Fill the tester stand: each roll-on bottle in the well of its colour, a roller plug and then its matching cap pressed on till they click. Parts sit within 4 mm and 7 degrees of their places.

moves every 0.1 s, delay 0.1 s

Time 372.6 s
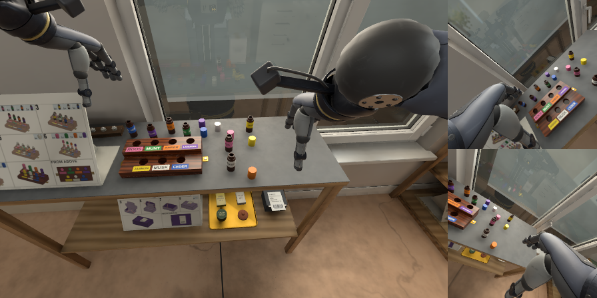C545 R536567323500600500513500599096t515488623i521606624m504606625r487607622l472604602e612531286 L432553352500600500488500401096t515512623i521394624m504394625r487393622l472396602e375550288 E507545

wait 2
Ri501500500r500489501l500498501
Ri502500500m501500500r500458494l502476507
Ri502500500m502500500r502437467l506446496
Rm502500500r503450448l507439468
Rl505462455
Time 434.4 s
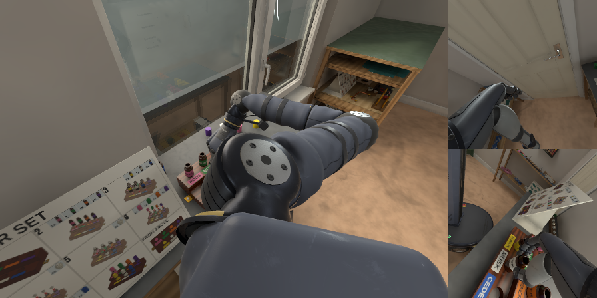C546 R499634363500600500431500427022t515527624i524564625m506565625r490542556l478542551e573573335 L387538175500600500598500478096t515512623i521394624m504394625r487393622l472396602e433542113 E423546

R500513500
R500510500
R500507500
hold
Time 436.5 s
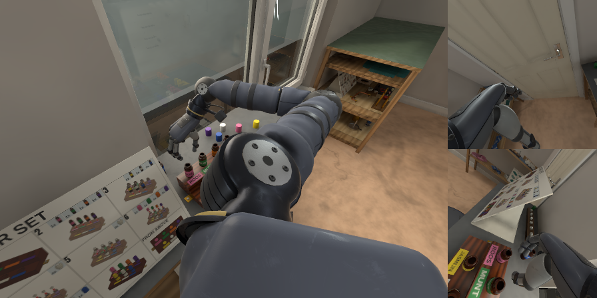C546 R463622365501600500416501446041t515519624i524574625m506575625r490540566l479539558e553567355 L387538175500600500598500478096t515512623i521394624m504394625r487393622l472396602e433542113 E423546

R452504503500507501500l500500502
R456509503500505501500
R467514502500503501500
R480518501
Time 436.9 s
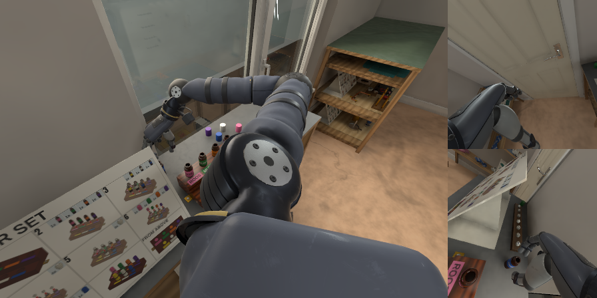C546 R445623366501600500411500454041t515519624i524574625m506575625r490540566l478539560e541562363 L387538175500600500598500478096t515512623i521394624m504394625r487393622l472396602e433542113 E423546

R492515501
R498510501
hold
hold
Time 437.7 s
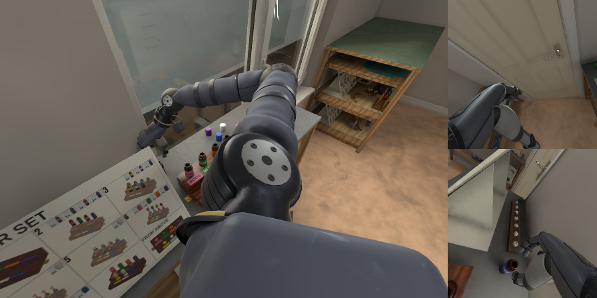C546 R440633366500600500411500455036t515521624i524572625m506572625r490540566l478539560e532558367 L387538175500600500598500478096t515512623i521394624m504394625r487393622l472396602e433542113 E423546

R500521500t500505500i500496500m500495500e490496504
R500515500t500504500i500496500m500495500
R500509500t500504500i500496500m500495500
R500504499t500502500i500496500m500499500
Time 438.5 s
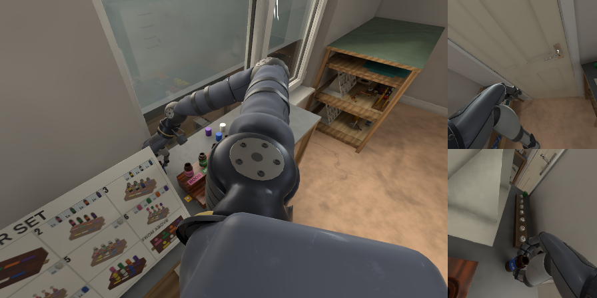C546 R440642366500600500411500455024t515527624i523567625m506566625r490540566l479539559e528557368 L387538175500600500598500478096t515512623i521394624m504394625r487393622l472396602e433542113 E423546

Rr500500497l501500497
R500498500r500500497l501500498
R500489500l501500498
R501477500r500500497l500500498
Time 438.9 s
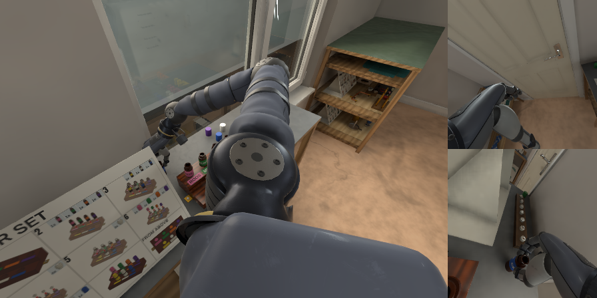C546 R440641366500600500411500455022t515528624i524566625m507565625r490540562l479539556e529557367 L387538175500600500598500478096t515512623i521394624m504394625r487393622l472396602e433542113 E423546

R506464500
R514457502m499490496r500501497l500500498
R523457503500498500500
R531461504500496500500r500501498l500501498
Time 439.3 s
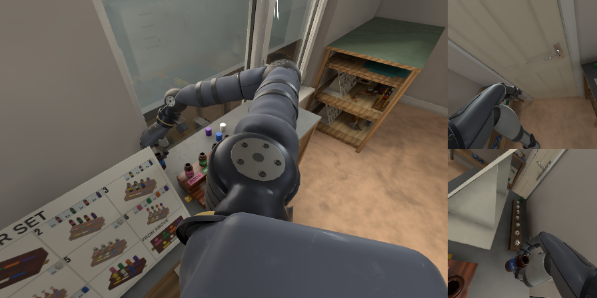C546 R443628366500600500411500455022t515528624i524566625m507565625r490540559l479539554e537557365 L387538175500600500598500478096t515512623i521394624m504394625r487393622l472396602e433542113 E423546

R538468504500495499500e532510483
R543475505500494499500
R546482506499494500500r500501499l500501499
R549489506499493500500
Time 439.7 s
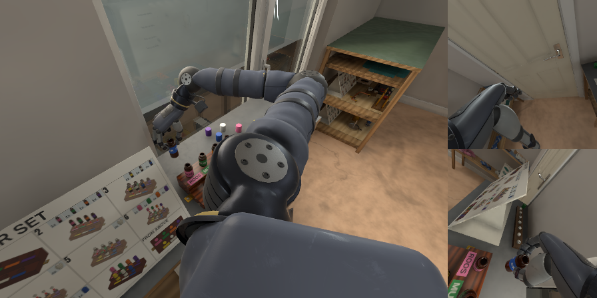C546 R460613369500600501415500448022t515528624i524566625m506565625r490541557l478540552e555562355 L387538175500600500598500478096t515512623i521394624m504394625r487393622l472396602e433542113 E423546

R550495506500493499500
R551499506500493499500r499502499
R551501506499493500500e523507477
R550503506499493500500
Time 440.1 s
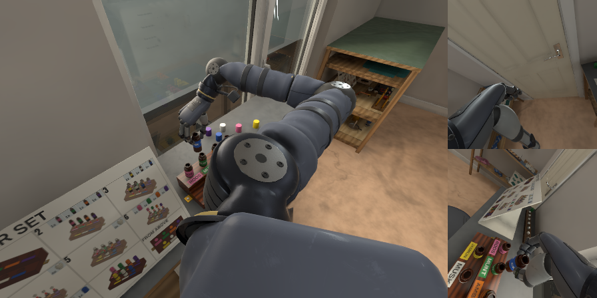C546 R482611371500600500420500440022t515528624i524566625m506565625r490542556l478541551e566564345 L387538175500600500598500478096t515512623i521394624m504394625r487393622l472396602e433542113 E423546

R548509506500494499500
R546517506500494499500
R539527505500493499500
R531533504500494500500
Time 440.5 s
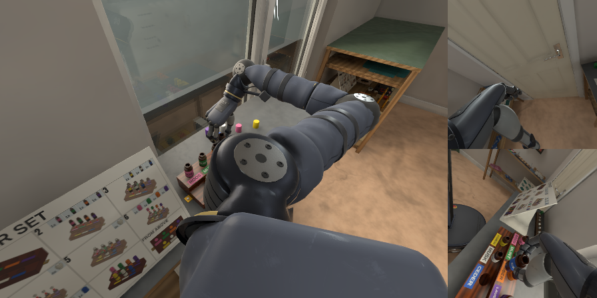C546 R503616374500600500426500433022t515528624i524566625m506565625r490543556l478541551e573565337 L387538175500600500598500478096t515512623i521394624m504394625r487393622l472396602e433542113 E423546

R520533502500495500500e502509495
R510528501500496499500e498510500
R503518501
R500510500
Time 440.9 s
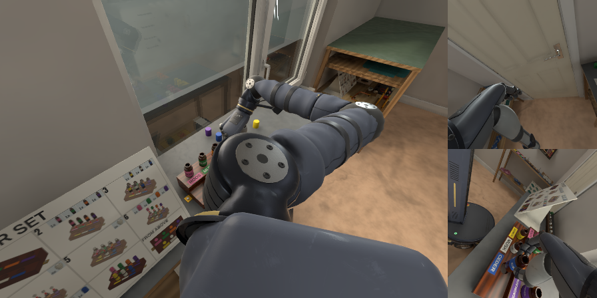C546 R510629375500600500431500427022t515528624i524566625m506565625r490543556l478541551e573569336 L387538175500600500598500478096t515512623i521394624m504394625r487393622l472396602e433542113 E423546

hold
hold
hold
hold
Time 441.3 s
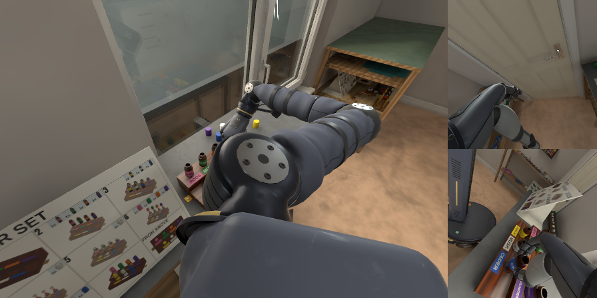C546 R510631375500600500431500427022t515528624i524566625m506565625r490543556l478541551e573569336 L387538175500600500598500478096t515512623i521394624m504394625r487393622l472396602e433542113 E423546

R500504500
R499508499
R499511500
R500512500
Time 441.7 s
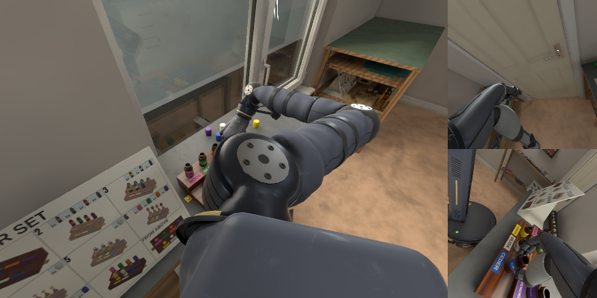C546 R510634375501600500431500427022t515528624i524566625m506565625r490543556l478541551e572570337 L387538175500600500598500478096t515512623i521394624m504394625r487393622l472396602e433542113 E423546

R500513500
R500513499
R500510500
R500507500
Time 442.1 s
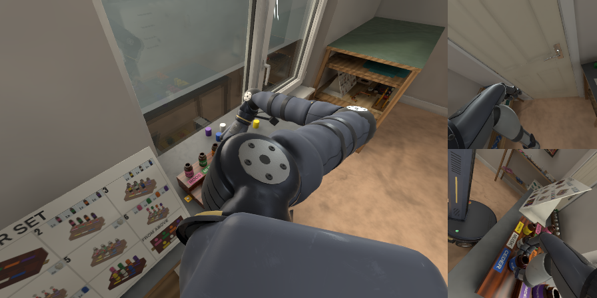C546 R510639375500600500431500427022t515528624i524566625m506565625r490543556l478541551e571571337 L387538175500600500598500478096t515512623i521394624m504394625r487393622l472396602e433542113 E423546

R500503500
hold
hold
R500500500t500514496i499493498m500493497
R500499500t500505499i500498499m500498499
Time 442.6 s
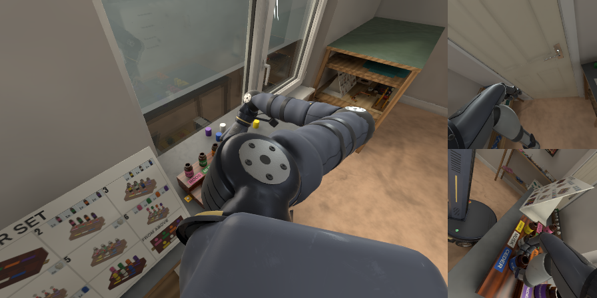C546 R510640375500600500431500427022t515528624i524566625m506565625r490543556l478541551e571571337 L387538175500600500598500478096t515512623i521394624m504394625r487393622l472396602e433542113 E423546

R500498500t500499500i500501500m500501500
R500495500t500498500i500502500m500502500
R501486500t500497500i500503500m500503500
R499476499t500496500i500504500m500504500
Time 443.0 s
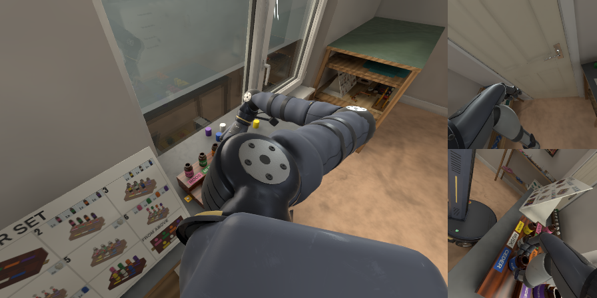C546 R510637375500600500431500427027t515525624i524568625m506568625r490543556l478541551e572570337 L387538175500600500598500478096t515512623i521394624m504394625r487393622l472396602e433542113 E423546

R492467498t500494500i500506500m500506500r500498504l500500503
R483462496r500499504l500499503
R469471493m500503500r500498507l501498506
R457485490e486500517
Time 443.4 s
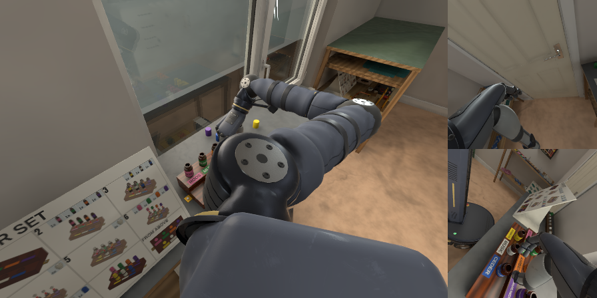C546 R505624374500600500431501428038t515520624i524574625m506573625r490541559l478541554e572567338 L387538175500600500598500478096t515512623i521394624m504394625r487393622l472396602e433542113 E423546

R450494489r500500503l500500503
R449498489r500500502l500500502
R449500489500500501500r500500502
R449500488
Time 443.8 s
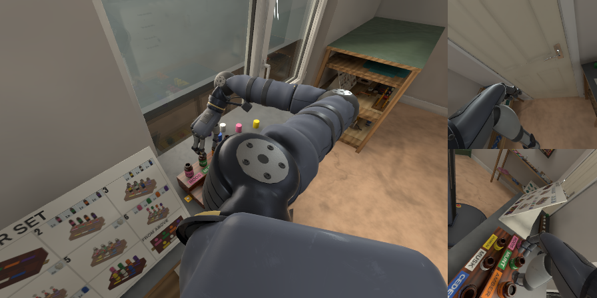C546 R481622368501600500431500427039t515520624i524574625m506574625r490541565l478539559e562565349 L387538175500600500598500478096t515512623i521394624m504394625r487393622l472396602e433542113 E423546

R449500489r500500502l501500501e468498525
R449500489
R449500489
R450500488
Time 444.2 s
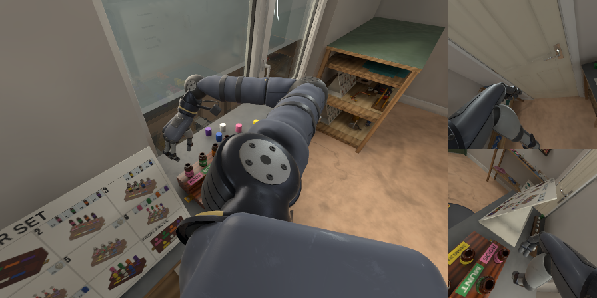C546 R459622363501600500431500427039t515520624i524574625m506574625r490541566l479539560e546563360 L387538175500600500598500478096t515512623i521394624m504394625r487393622l472396602e433542113 E423546

R450500488
R450501489
R450505489
R452512489
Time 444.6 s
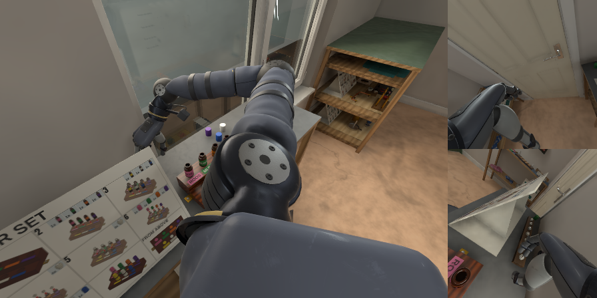C546 R439622359500600500431500427039t515520624i524574625m506574625r490541566l479539560e532558366 L387538175500600500598500478096t515512623i521394624m504394625r487393622l472396602e433542113 E423546

R458522491
R467530493
R479532496
R490529498
